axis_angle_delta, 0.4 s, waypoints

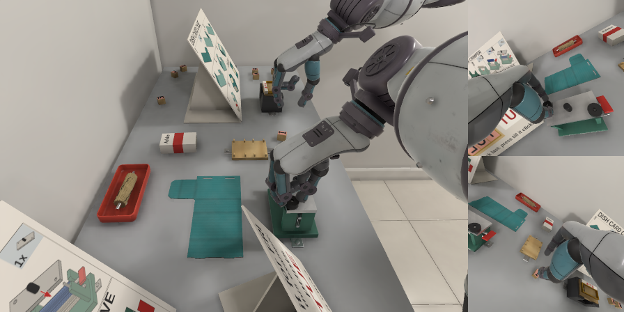R 747 -78 146, 0 0 -100, 93 36 0, 19, tips 21 30 153, 23 85 155, 8 54 93. L 675 223 110, 0 0 -100, -82 -58 0, 6, tips 24 -40 153, 24 -79 155, 9 -55 79. Camera 652 580 482, 28 -73 -63, -93 -36 -1

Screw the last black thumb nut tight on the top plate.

right position: 0.0 -0.1 0.0; gripper: 1.9; thumb: 0.0 0.0 0.0; index: 0.0 0.0 0.0; middle: 0.0 0.0 0.0
left position: 0.0 -0.1 -0.1; rotation: -0.05 0.00 -1.00 9.1; gripper: 0.0; thumb: -0.1 -2.2 -0.7; index: 0.3 2.2 -0.7; middle: 0.0 0.0 0.0
